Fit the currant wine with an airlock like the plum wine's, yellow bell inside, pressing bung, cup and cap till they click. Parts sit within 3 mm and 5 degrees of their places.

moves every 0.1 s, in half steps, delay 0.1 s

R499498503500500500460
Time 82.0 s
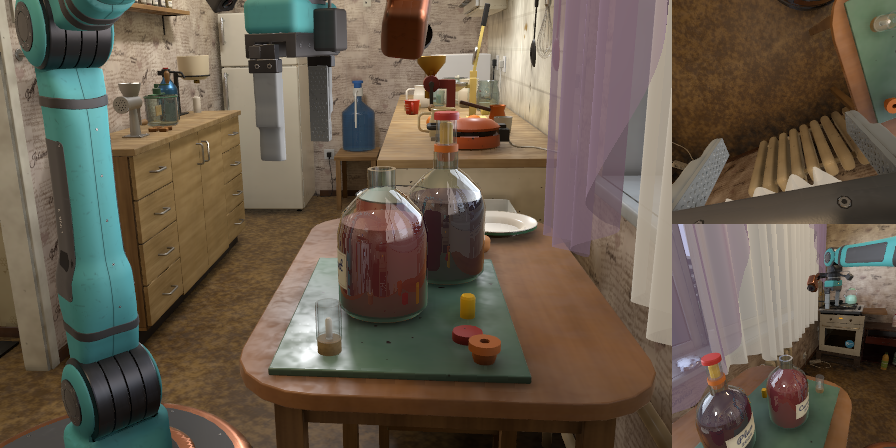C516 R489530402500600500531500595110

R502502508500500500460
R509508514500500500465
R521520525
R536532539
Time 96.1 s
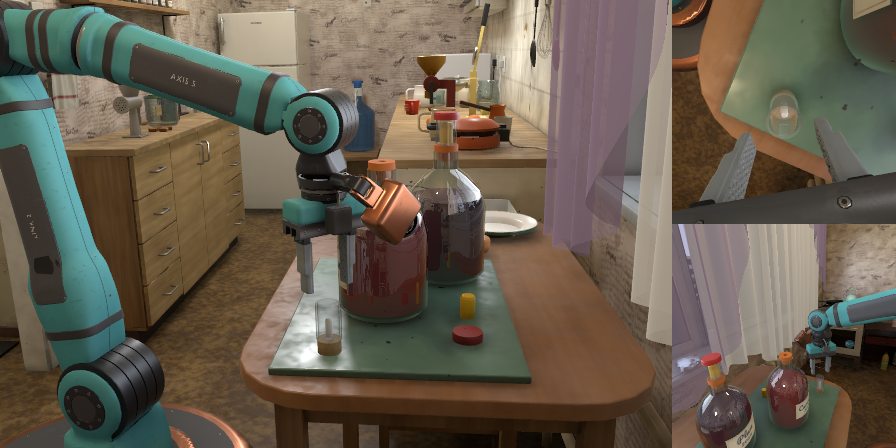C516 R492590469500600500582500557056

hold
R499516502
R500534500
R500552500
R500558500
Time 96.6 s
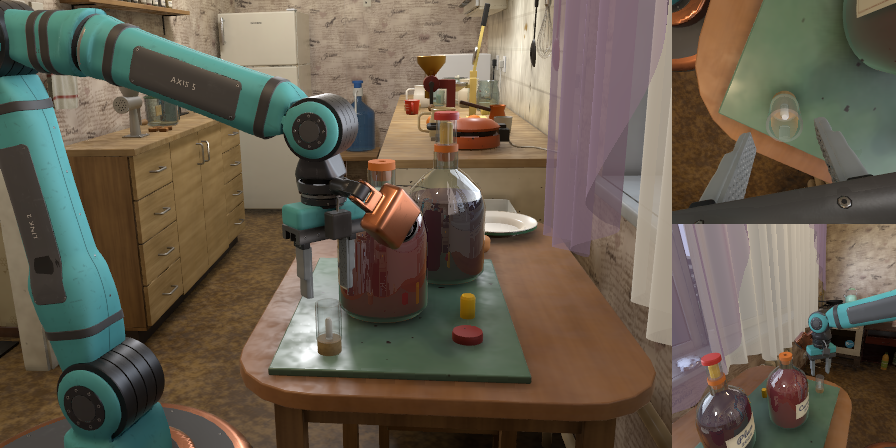C516 R492591469500600500582500557056

R497552501
R497540501
R497524501
hold
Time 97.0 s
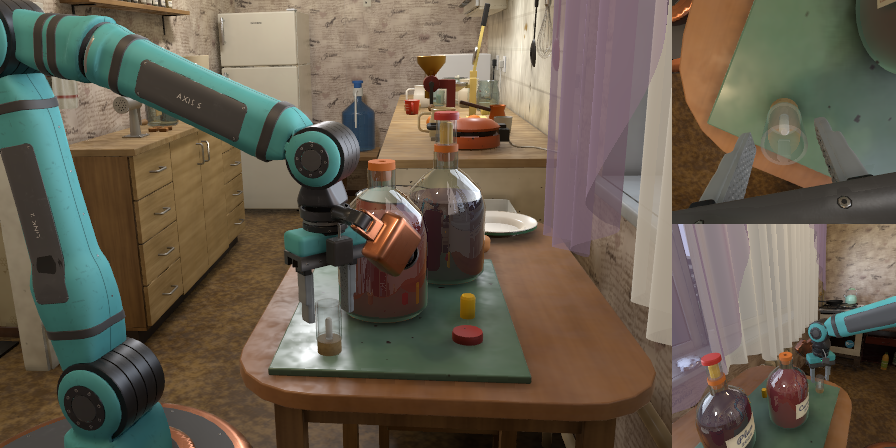C516 R492601468500600500582500557056

hold
hold
hold
R499498502500500500460
R499498502500500500460
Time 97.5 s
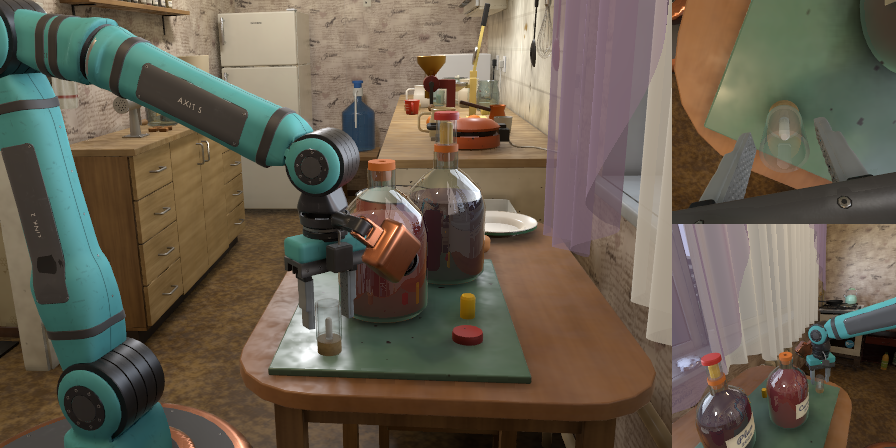C516 R492603468500600500582500557056

R497498501500498500460
R497500501500500500490
R497496501500500500490
R499488502500500500490
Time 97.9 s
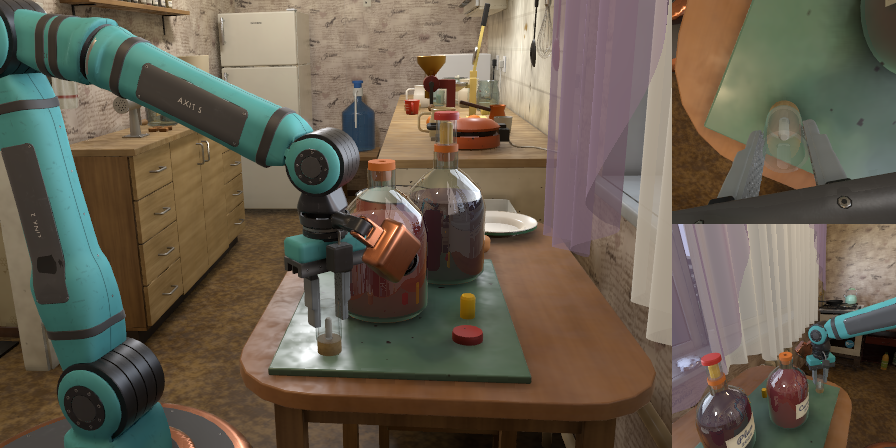C516 R492603469500600500582500557036

R499474502
R500458500
R501436503
R504414508
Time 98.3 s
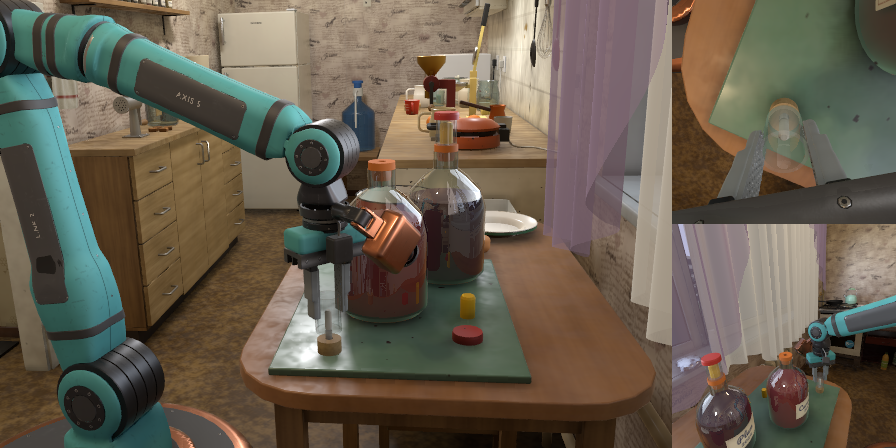C516 R492599469500600500582500557036

R506394516
R510378524
R514370532
R517364536
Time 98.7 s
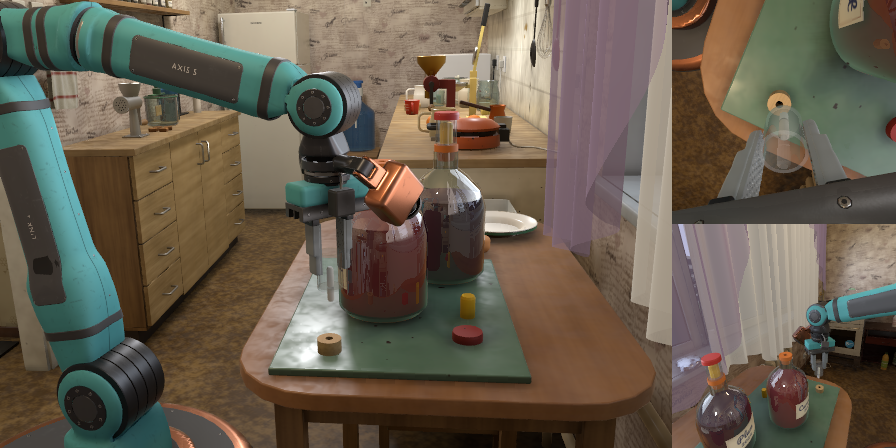C516 R494581471500600500582500557036

R519366540
R522366542
R524370546
R527372553
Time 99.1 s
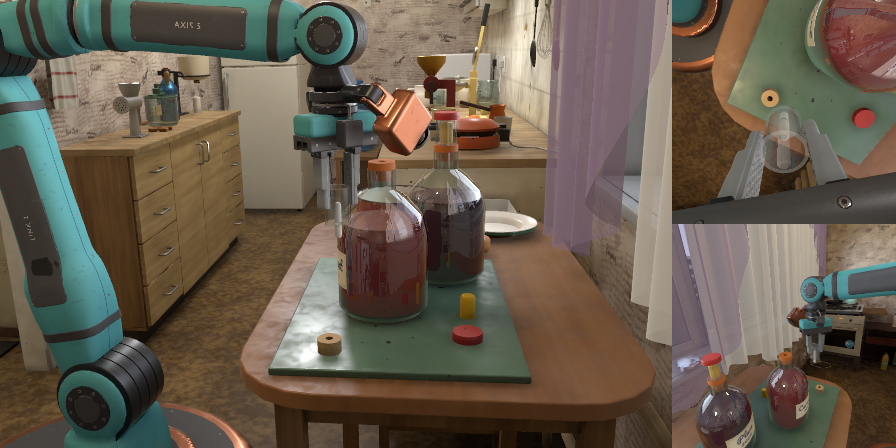C516 R497559478500600500582500557036

R529376559
R534380567
R539392576
R546406588
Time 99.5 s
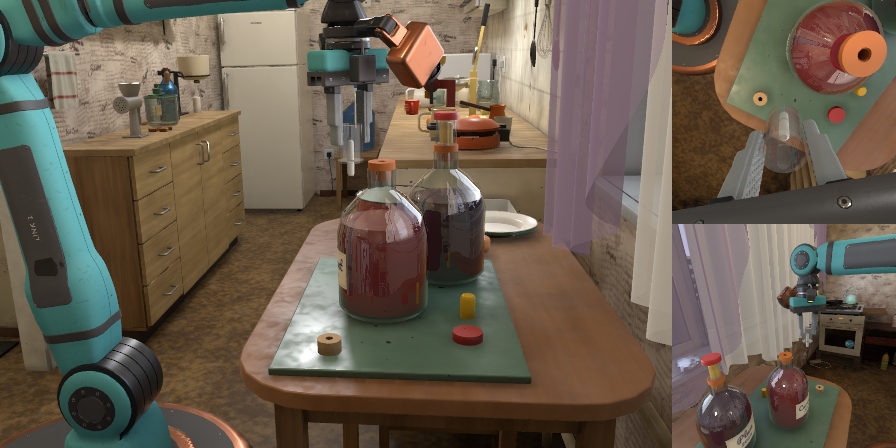C516 R502541486500600500582500557036

R550434593
R548468592
R540500579
R529520559
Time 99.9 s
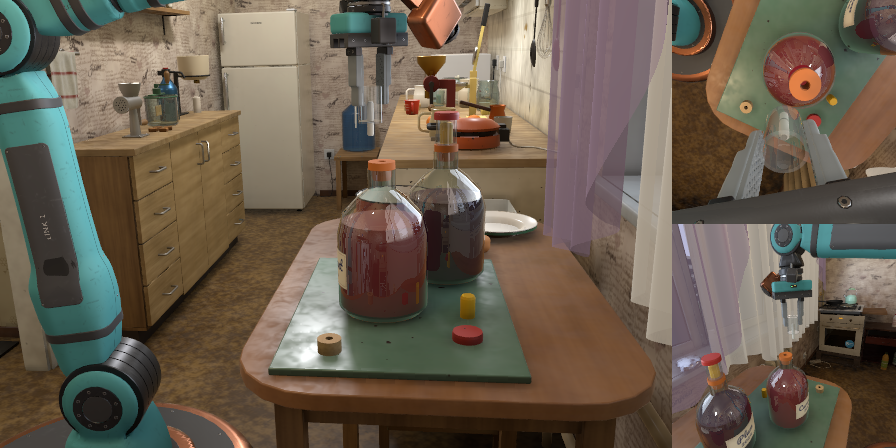C516 R511528502500600500582500557036

R518526537
R510522521
hold
hold
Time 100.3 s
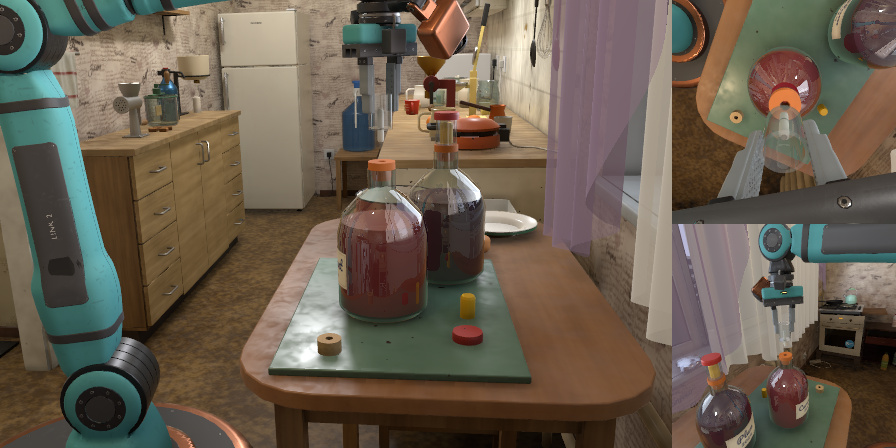C516 R514532509500600500582500557036

R498500499
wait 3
R497504501
R497512501
R497522501
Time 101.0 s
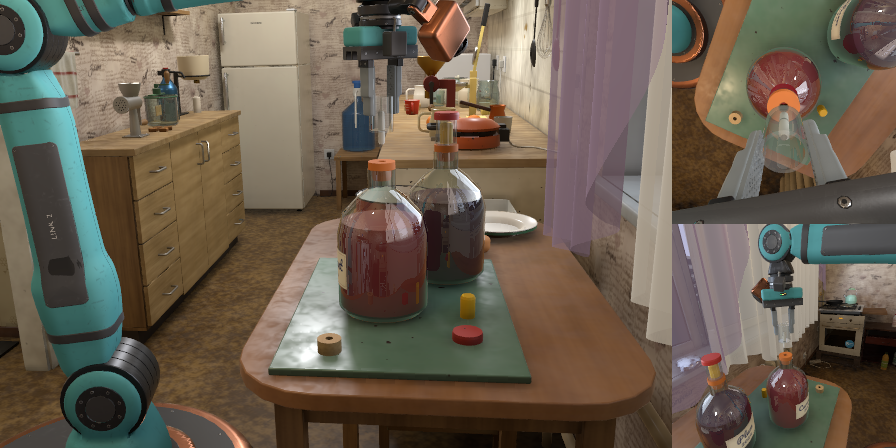C516 R514533509500600500582500557036

R498528499
R498528499
R498526499
R497524501
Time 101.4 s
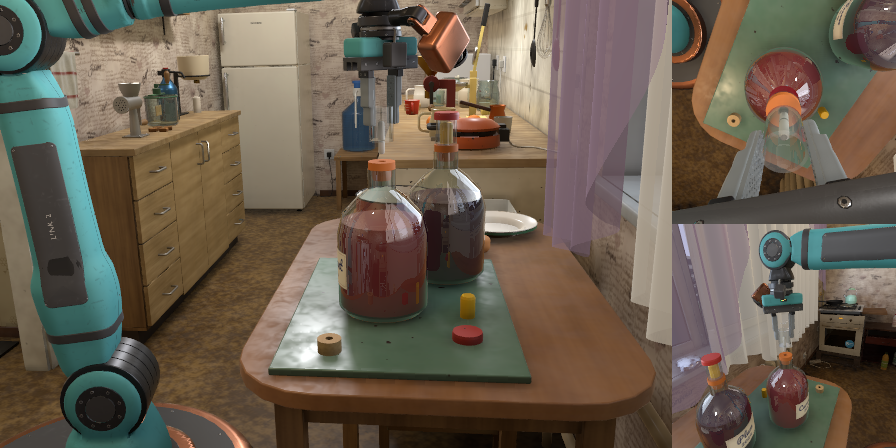C516 R514538509500600500582500557036

R497524501
R497524501
R498524499
R498524499
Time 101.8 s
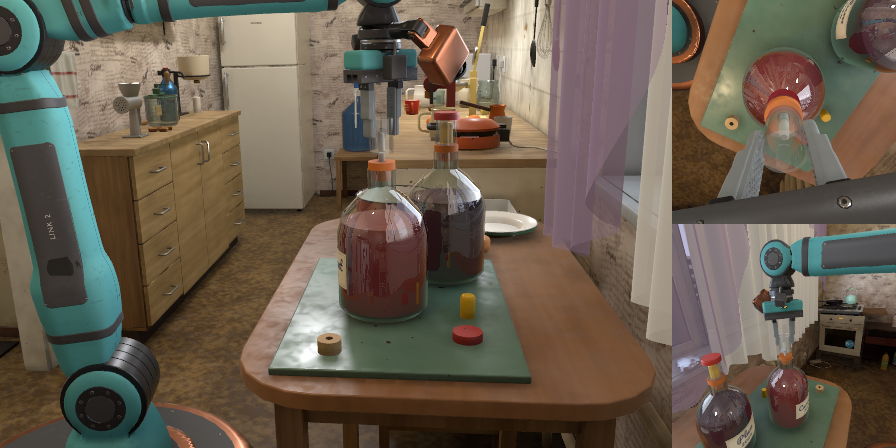C516 R514542509500600500582500557036

R498526499
R500526500
R500528500
R500530500
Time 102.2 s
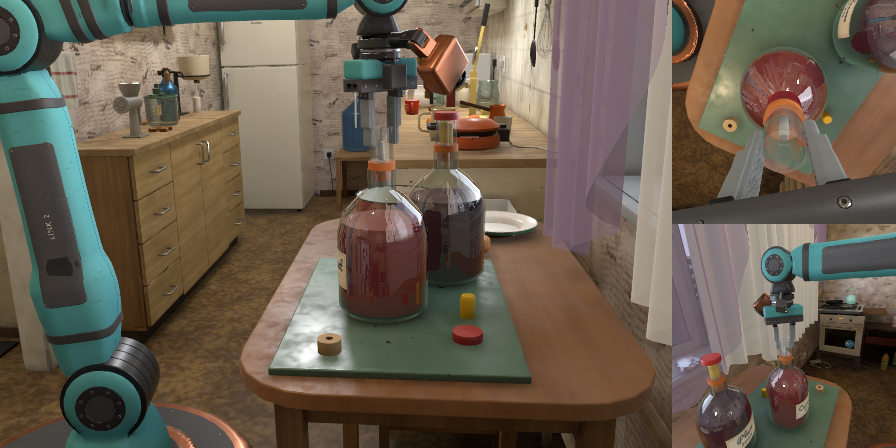C516 R514545509500600500582500557036

R500528500
R499516502
R499504502
R497500501
hold
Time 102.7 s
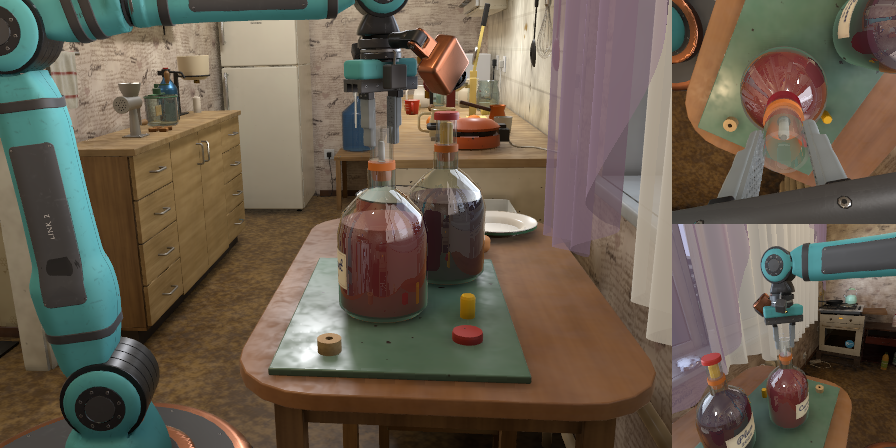C516 R514545509500600500582500557036

R497500501
hold
hold
R497498501
R497496501
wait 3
R497496501500500500518
R497498501
hold
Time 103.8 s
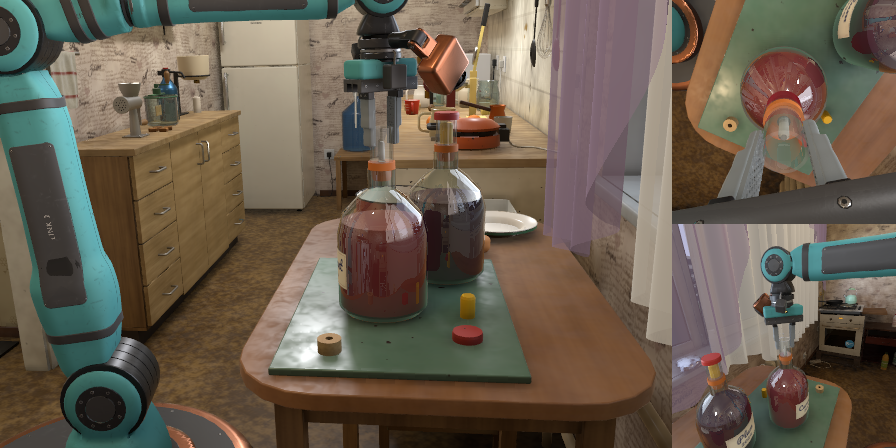C516 R514545509500600500582500557040

hold
hold
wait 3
R498486499
R500472500
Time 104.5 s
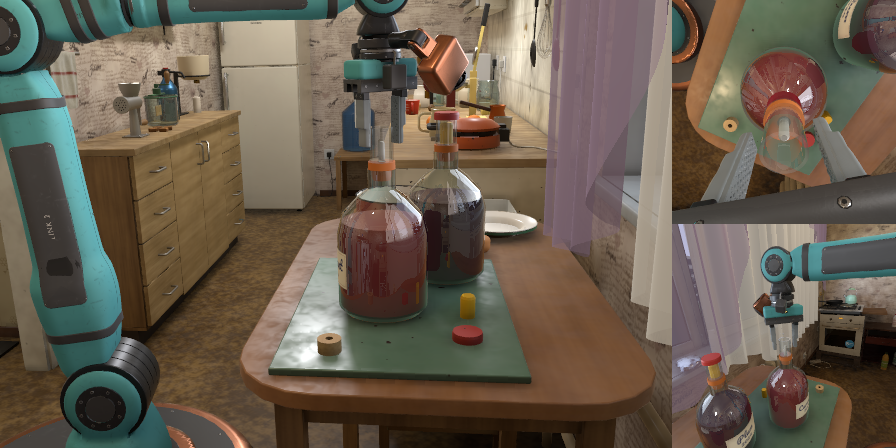C516 R514545509500600500582500557054

R501448498
R511432495
R542438485502502501500
R575462472505506503500
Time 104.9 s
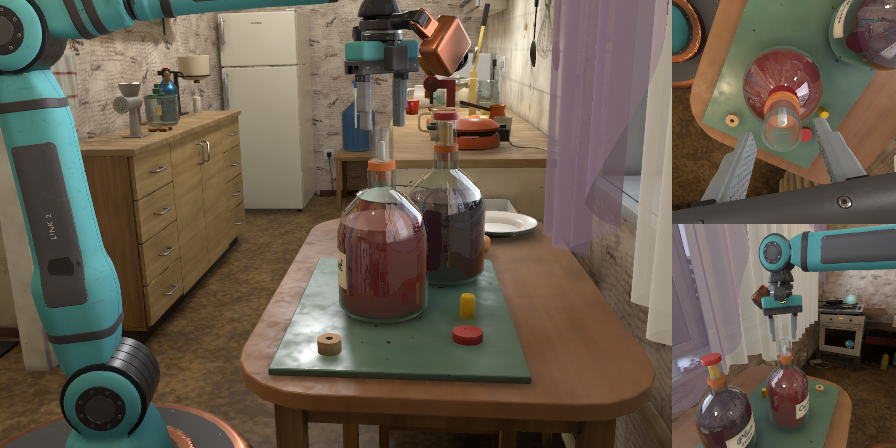C516 R515537509500600500582500557054

R597510465507510505500
R598556464508512506488
R583592469510512506500
R568612474512514507500
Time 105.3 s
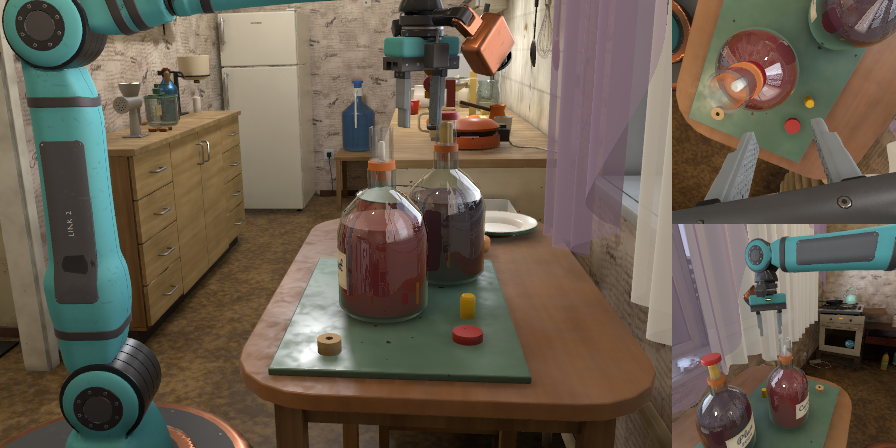C516 R531539503497600504585500553042

R556622479512514506500
R547628484513514506500
R540630486513514505500
R534632489513514505500
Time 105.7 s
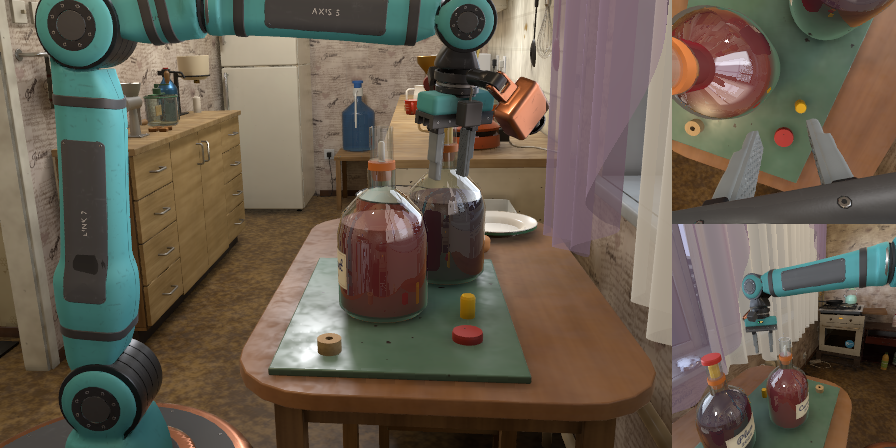C516 R540557500494599511589500547042

R528634490513516506500
R525634492511514505500
R520624494509512504500
R513608496508510501500
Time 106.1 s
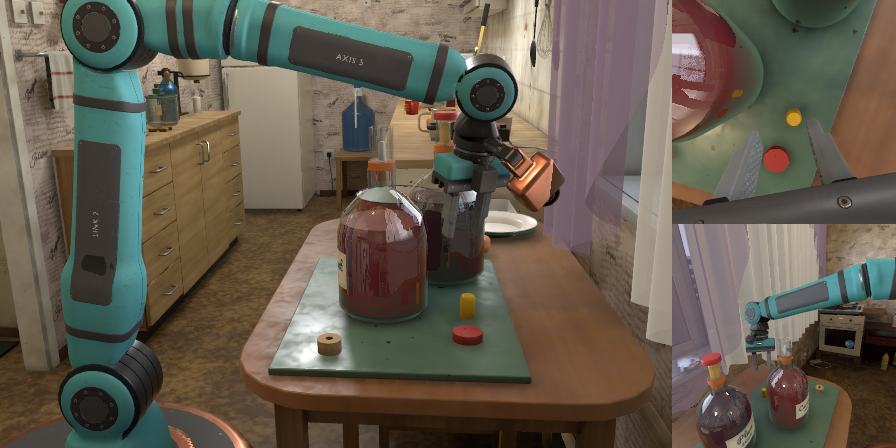C516 R546583498491598520592501538042

R506584499506508501500
R502562498
R502540500504502500500
R500522500502502500500
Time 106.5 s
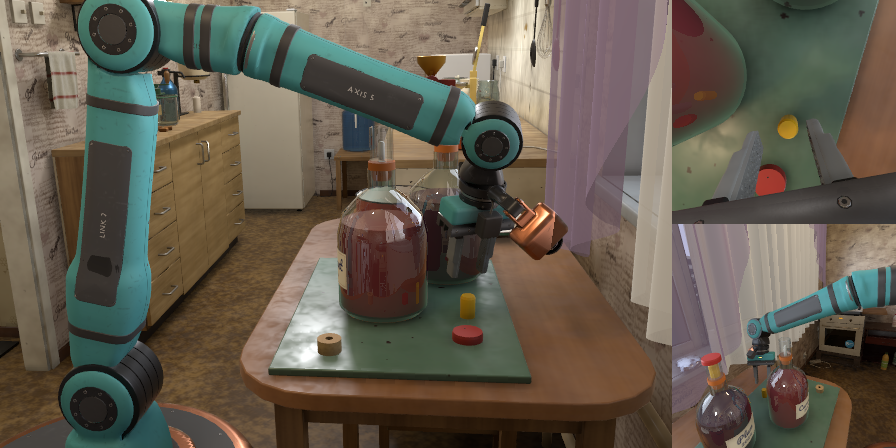C516 R548597498491597523594500534042

R498508500
hold
hold
hold
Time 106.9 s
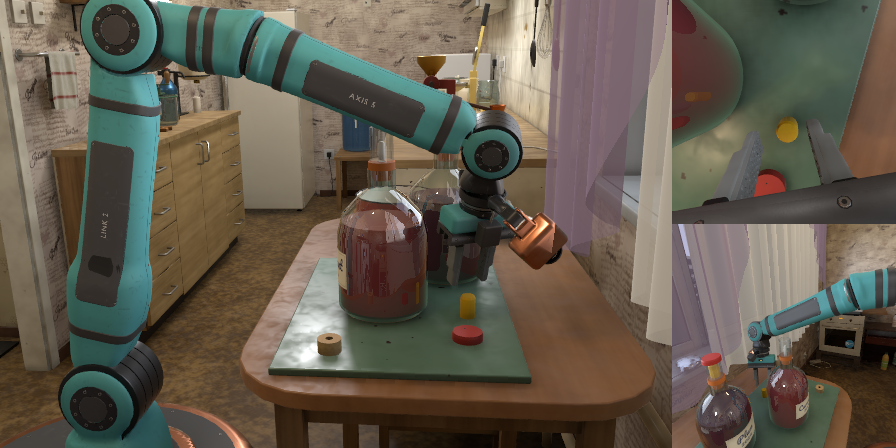C516 R548599498491597524594500533042

R500508498
R500520498
R500532498
R498536498
R498532500
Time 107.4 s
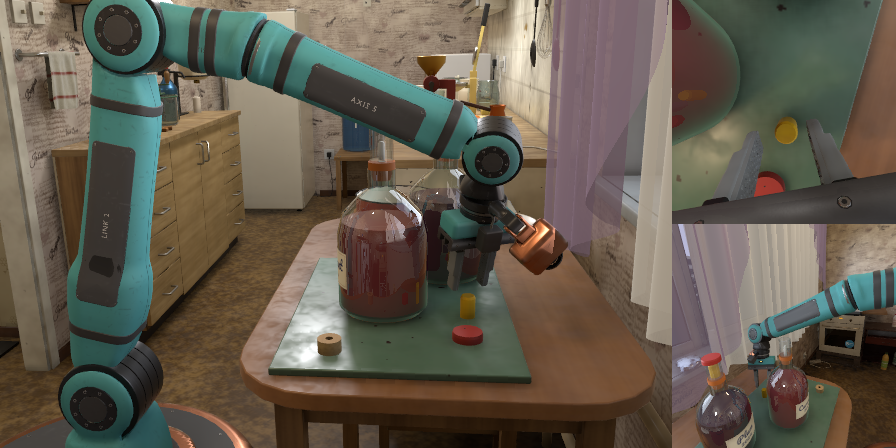C516 R548602498491597524594500533042

R498524500
R498514500
hold
hold
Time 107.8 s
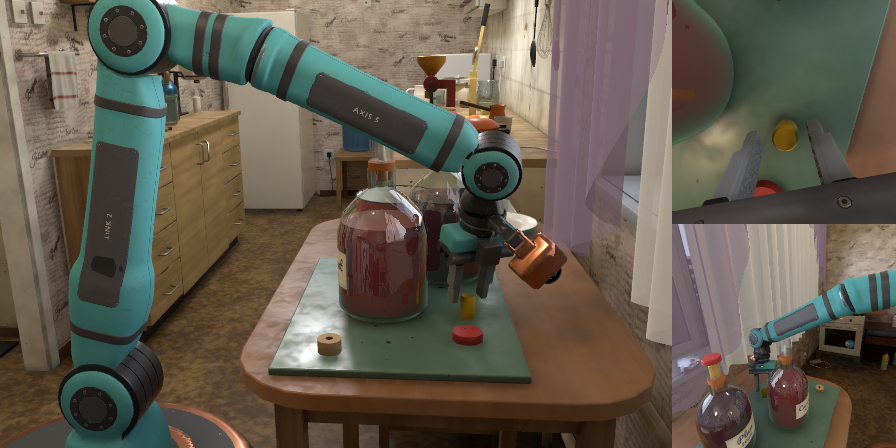C516 R548607498491597524594500533042

hold
R498498500500500500478
hold
hold
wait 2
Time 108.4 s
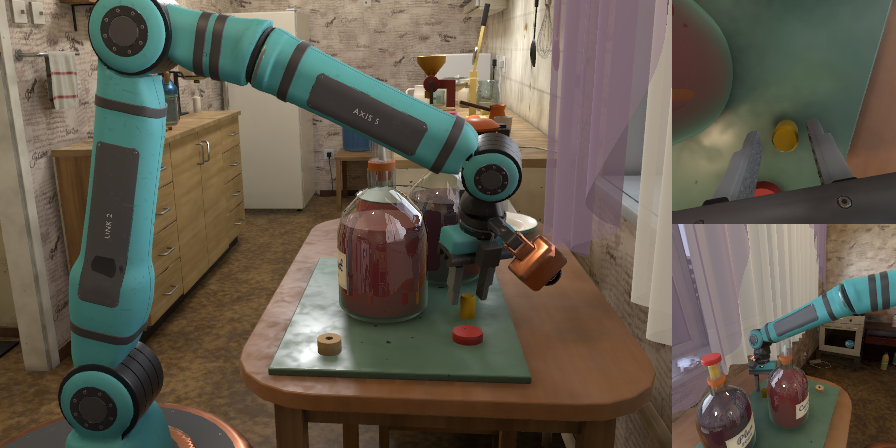C516 R548607498491597524594500533038

hold
R500496500
R500488500
R498476500
R496454500
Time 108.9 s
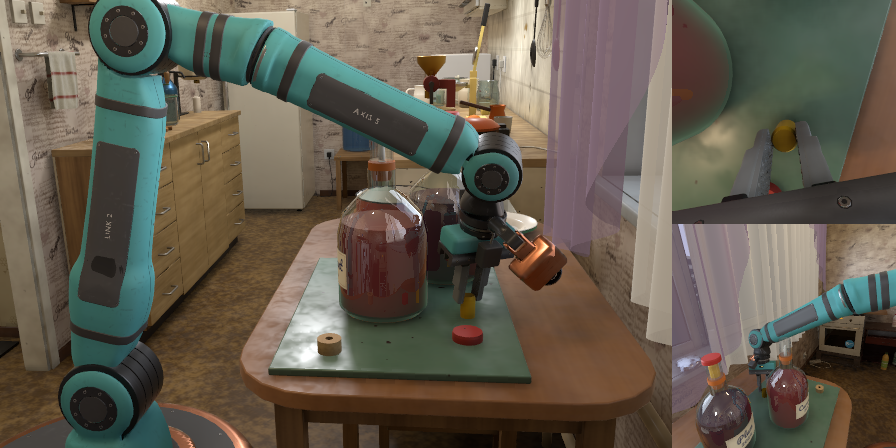C516 R548607498491597524594500533023

R496430500
R494400502
R492376502
R488360503
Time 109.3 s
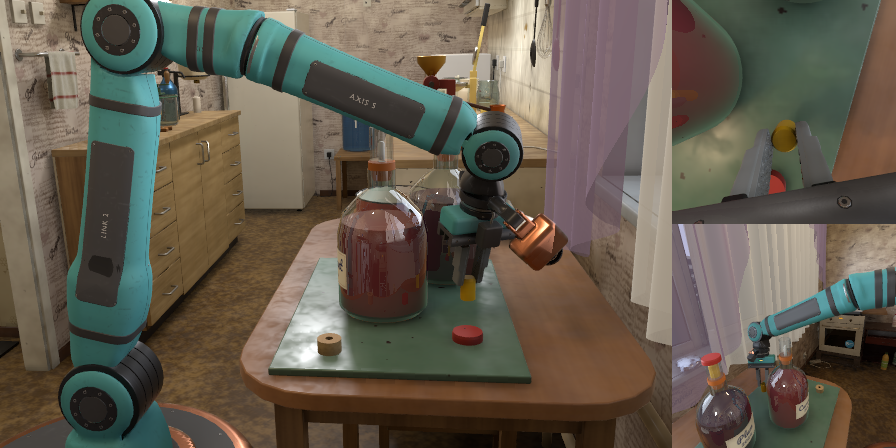C516 R548597498491597524594500533023

R484356505
R482356507
R478356507
R475358509
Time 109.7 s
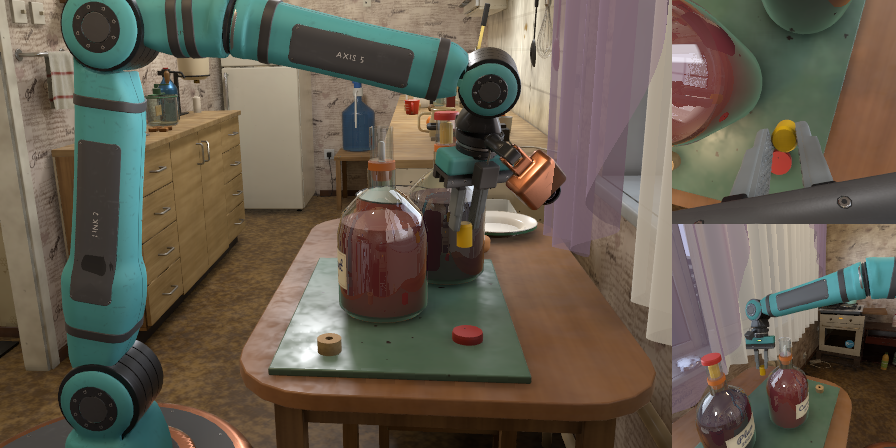C516 R546574499492597524594500533023

R471358510
R465360512
R461362514
R453364515
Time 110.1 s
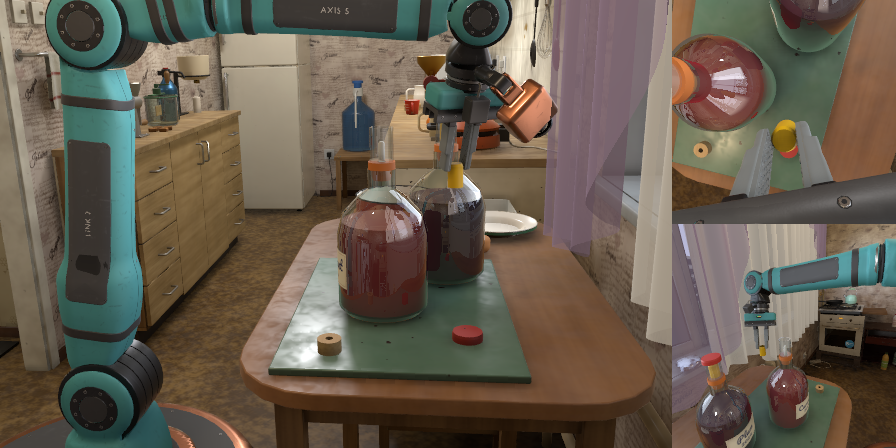C516 R542554500492597524594500533023

R443368519
R428380524
R414396529
R406430533
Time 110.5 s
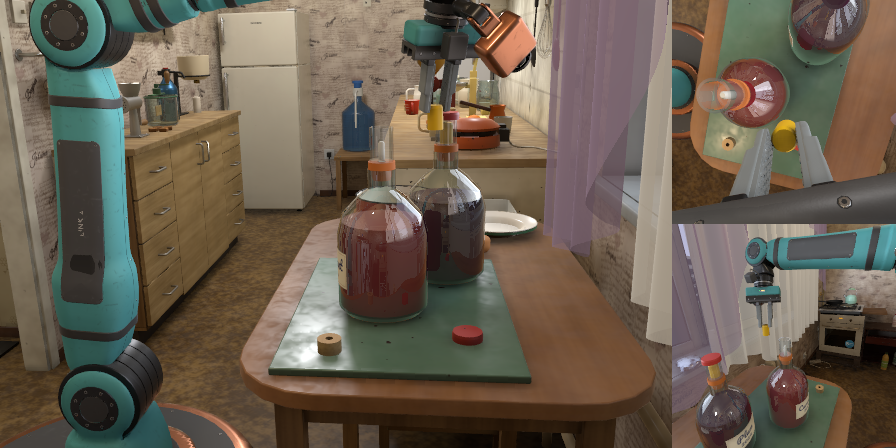C516 R534531503492597524594500533023

R408466531
R424500526
R445518519
R467522510
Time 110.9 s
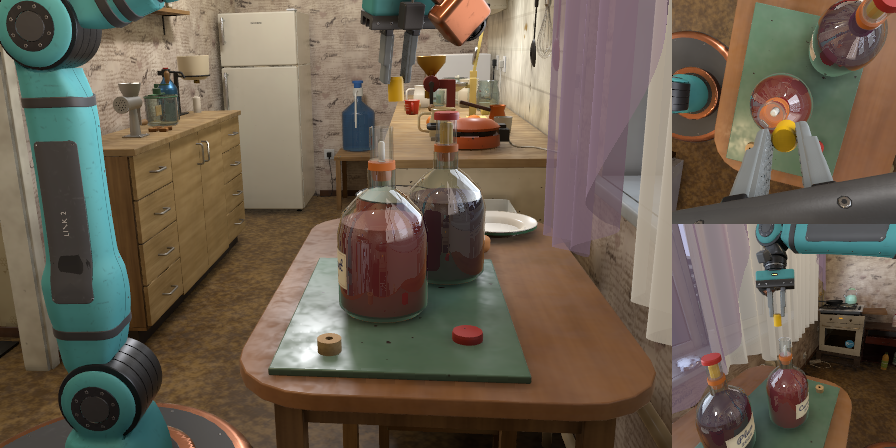C516 R518521508492597524594500533023

R482516505
hold
hold
hold
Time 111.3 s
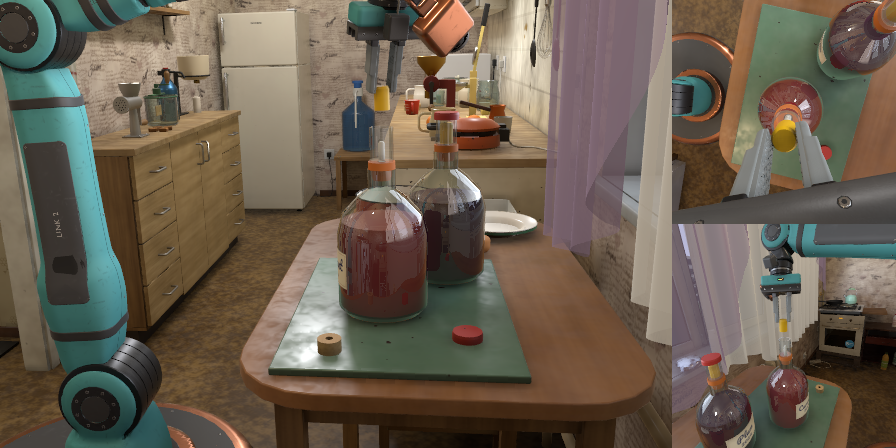C516 R514524510491597524594500533023

hold
R498504500
R498512500
R498520500
R496526500
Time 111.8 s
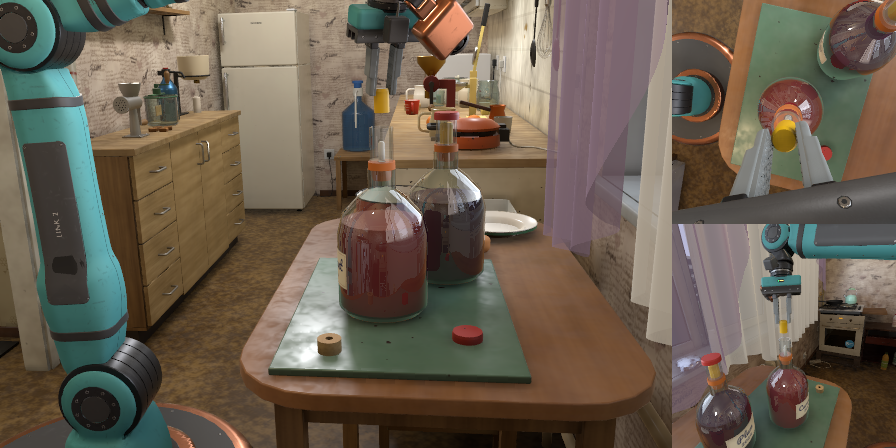C516 R514525510491597524594500533023

R496526500
R498524500
R498526500
R498528500
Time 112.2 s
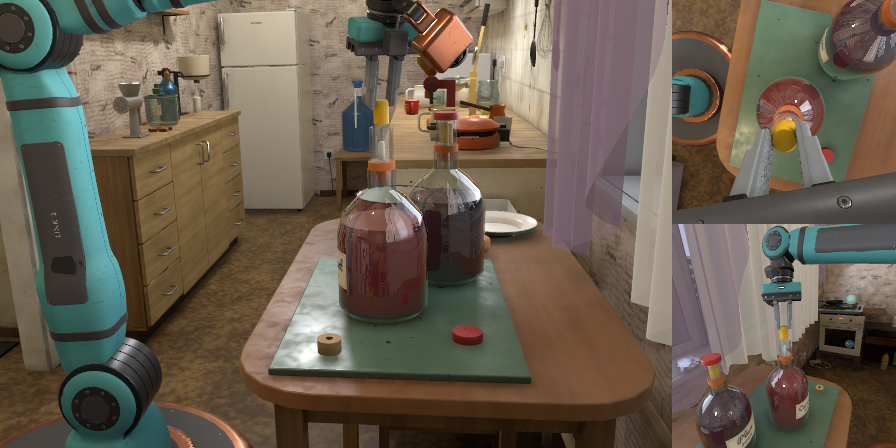C516 R514530510491597524594500533023

R498530500
R498528500
R498524500
R498516500
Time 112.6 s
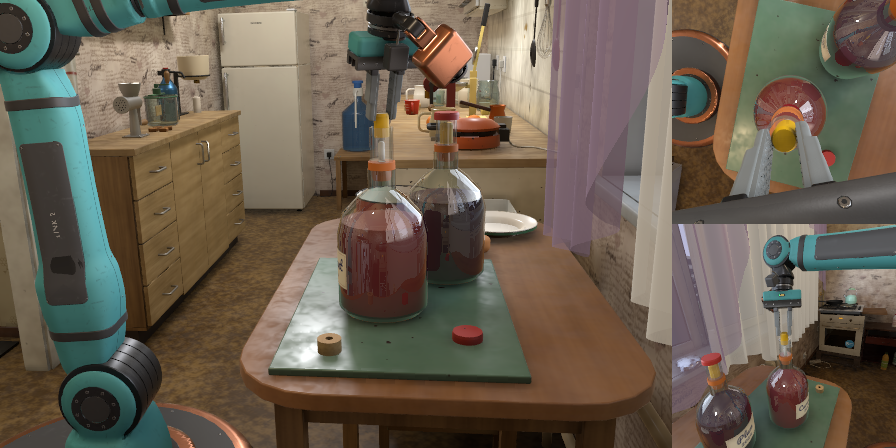C516 R514535510491597524594500534023

hold
hold
hold
hold
R498498500500500500513
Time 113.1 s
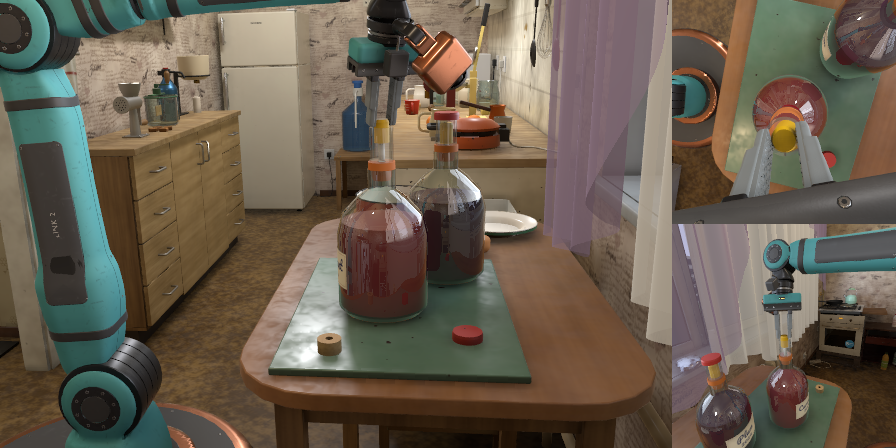C516 R514537510491597524594500533023

hold
hold
hold
hold
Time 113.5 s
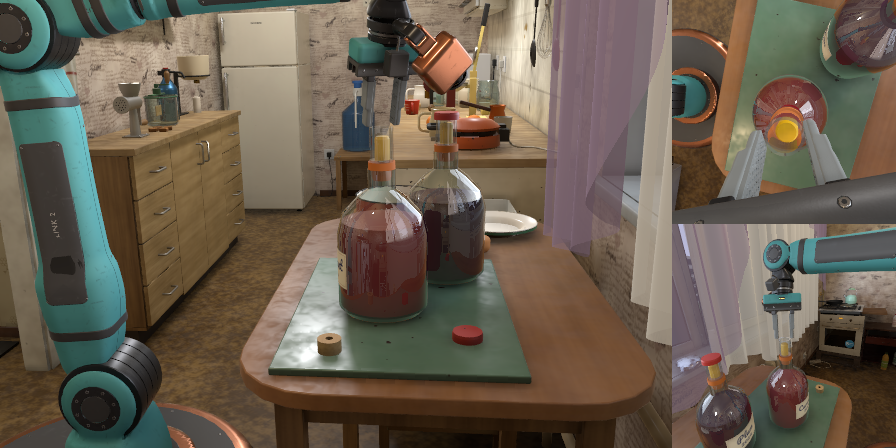C516 R514537510491597524594500533036

hold
R500488496
R507478490
R524470473
R541474454
R560500433498502498500
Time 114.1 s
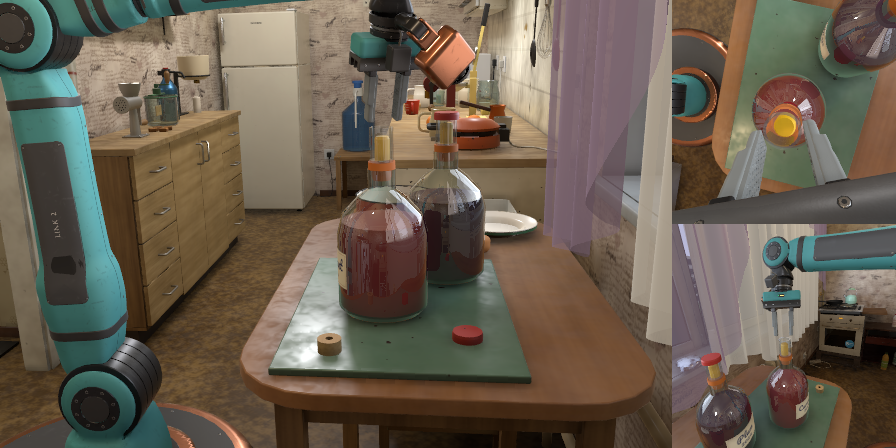C516 R515535509491597524594500533036

R573532420494506498500
R573570418490508497500
R566594425488512497528
R556612435488512495500
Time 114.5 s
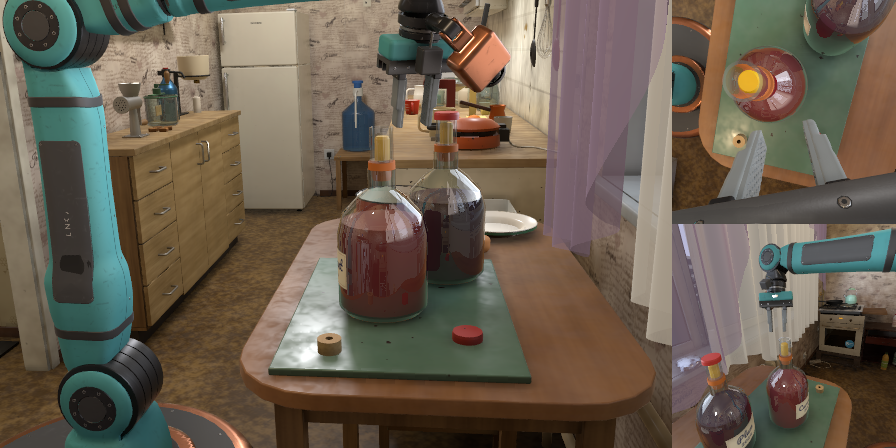C516 R527538496492597522595500531036

R547622443486514495500
R541626450486514495500
R536632458484514495500
R530634462484514495500
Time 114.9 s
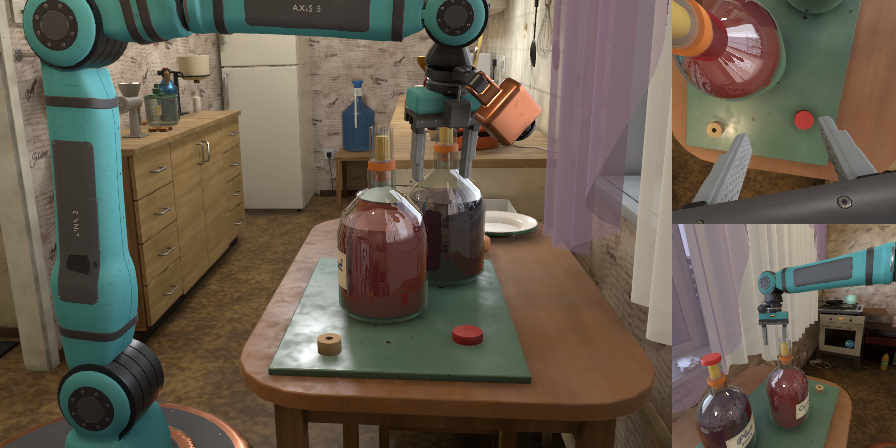C516 R536557486496599516597500524064

R526636465484514495500
R522636469484514497500
R520636473486514497500
R516624477488512497500
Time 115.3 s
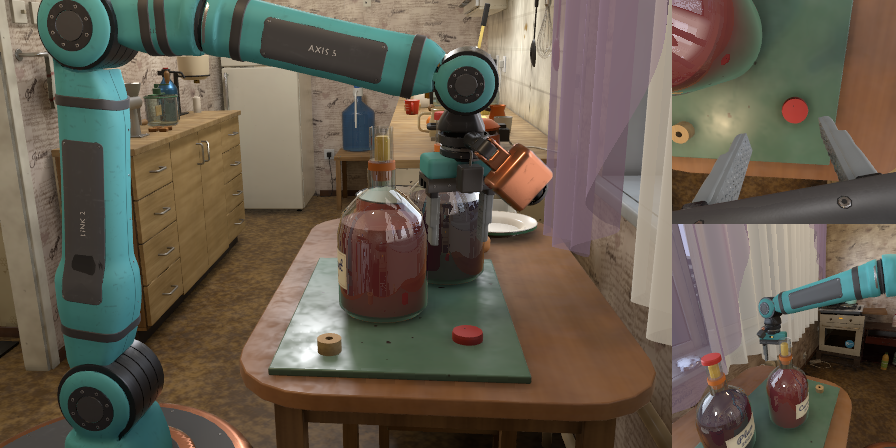C516 R541580480499600508599500516064

R511608483490510497500
R507584488492506497500
R505562492494506500500
R502540496
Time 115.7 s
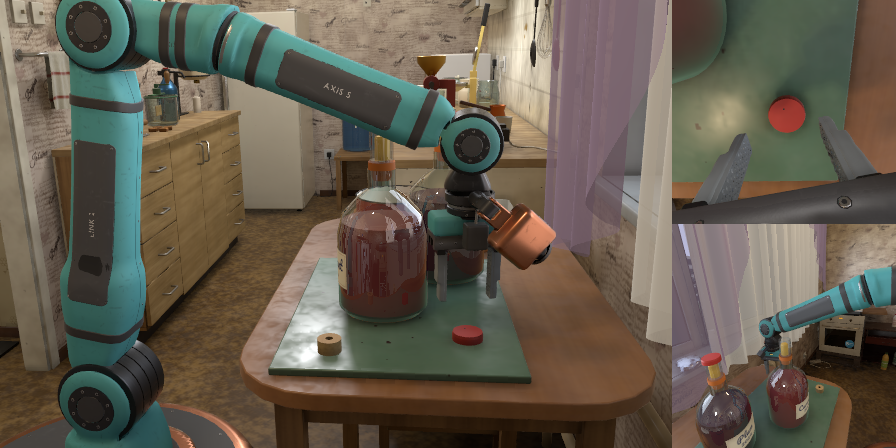C516 R544600477500600502600500510064

R500524498498502500500
hold
R498502500
hold
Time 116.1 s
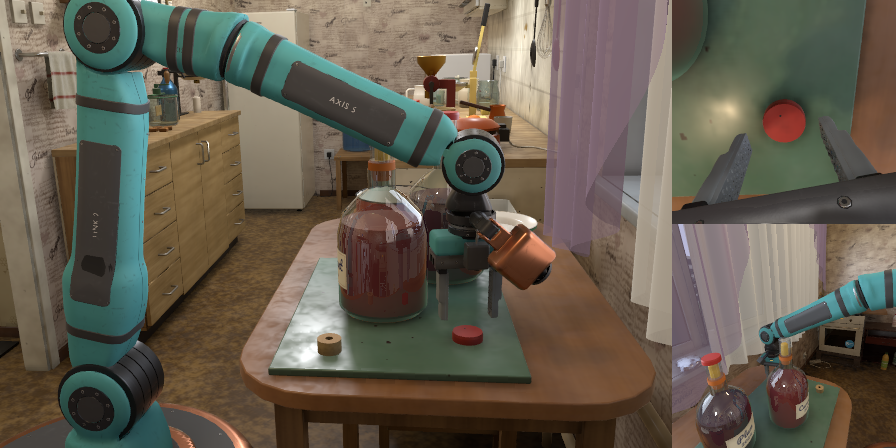C516 R544606476500600500600500508064

hold
R498508500
R498520500
R498532500
R500536500
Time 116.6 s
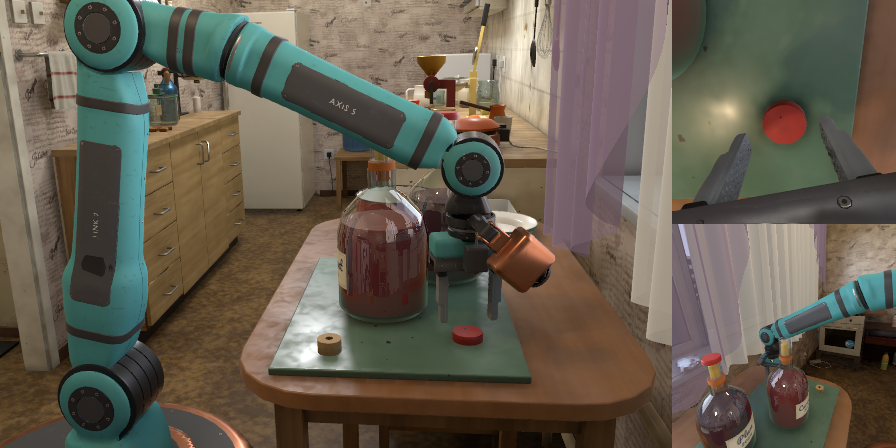C516 R544607476500600500600500508064

R500530500
R498524500
R498514500
hold
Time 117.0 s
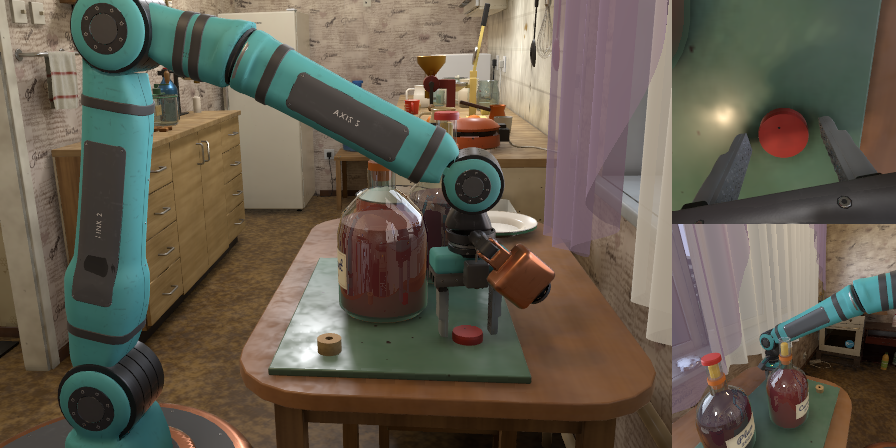C516 R544613476500600500600500508064

hold
hold
R498498500500500500460
R498498500500500500460
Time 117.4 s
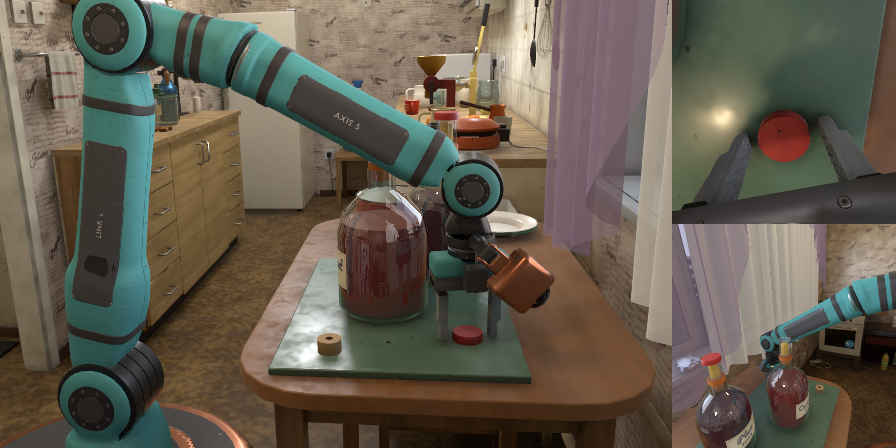C516 R544614476500600500600500508064

R498498500500500500460
R498498500500500500490
R498496500500500500490
R498490500500500500490
R498478500
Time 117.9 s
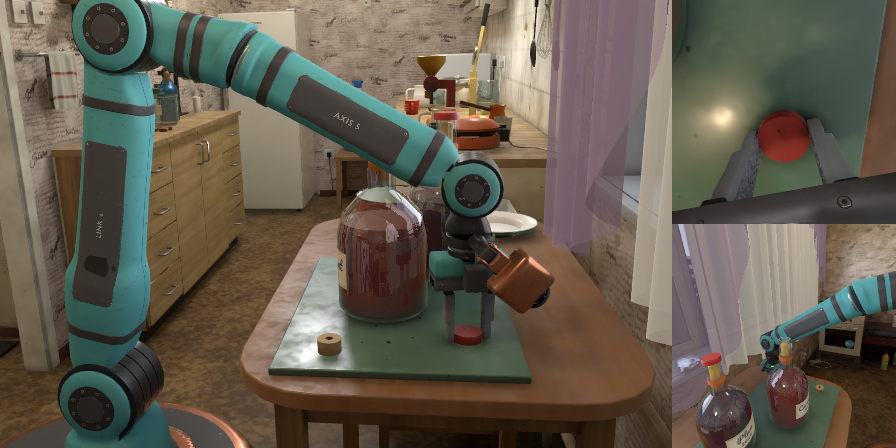C516 R544614476500600500600500508044

R498456502
R496434504
R491406509
R487384513
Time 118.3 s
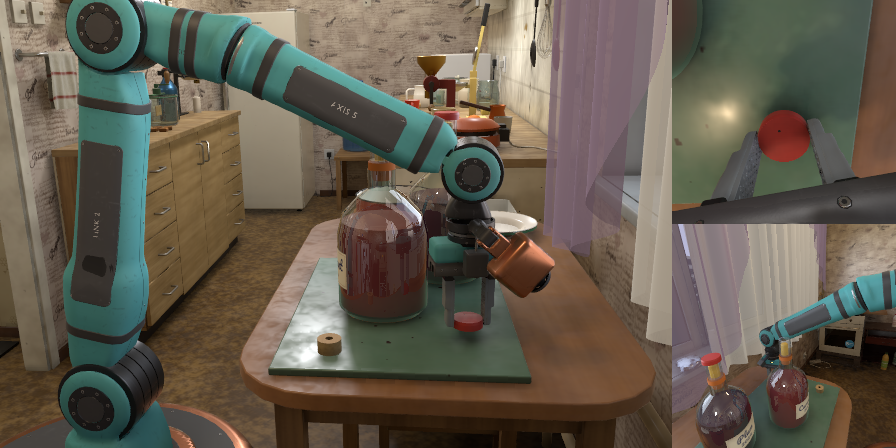C516 R544607476500600500600500508044

R485368515
R483364517
R482364519
R480366520500500500500
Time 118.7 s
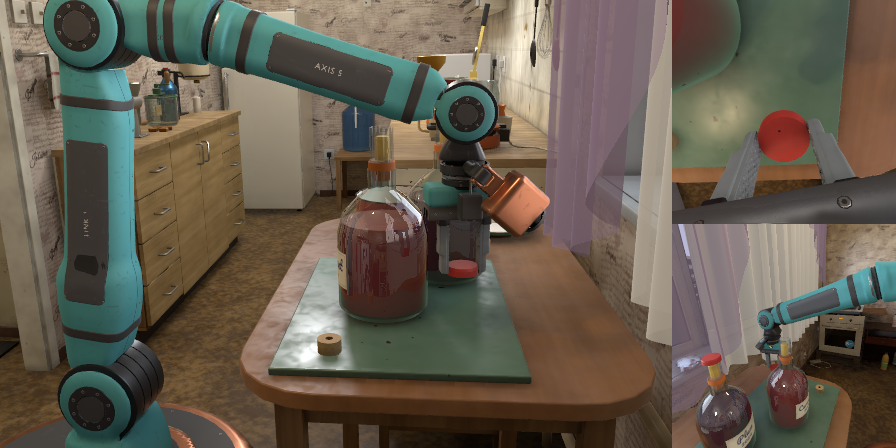C516 R542588478500600500600500508044

R476366524
R474368526
R472368528
R471370532
